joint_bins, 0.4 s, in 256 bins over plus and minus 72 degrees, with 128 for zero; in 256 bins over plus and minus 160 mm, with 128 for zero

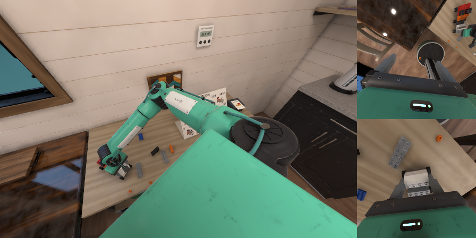R joints 77 12 -118 88 -105 59 -119, 515 -1 68, 2 1 -100, -39 92 0, 63. L joints 143 78 -122 129 110 -99 50, 389 374 501, 0 0 -100, 0 -100 0, 110. Torso joints 772. Base. Head -46 49. Camera 107 -55 798, 46 -48 -75, -72 -70 0

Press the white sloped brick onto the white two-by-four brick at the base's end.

127 128 128 127 128 127 127 116 128 128 128 128 128 128 128 255 127 128 128 128 128 128
